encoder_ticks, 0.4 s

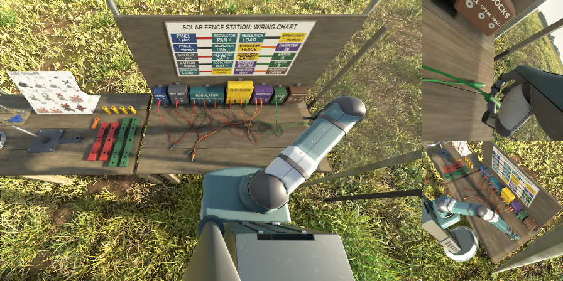R joints 48 69 71 5 -21, 522 -511 71, -17 -14 -98, 85 -51 -7, 0, tips 17 35 105, 22 57 107, 7 44 64. Torso joints 786. Base. Head 0 64. Camera 2 173 896, 44 0 -90, 0 -100 0
2595,2836,2856,2105,1803,0,17,35,105,22,57,107,7,44,64,786,0,0,2048,2049,2775

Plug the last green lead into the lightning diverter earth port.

2662,2709,3073,2218,2153,0,20,53,94,23,39,92,7,45,63,786,0,0,2048,2049,2775
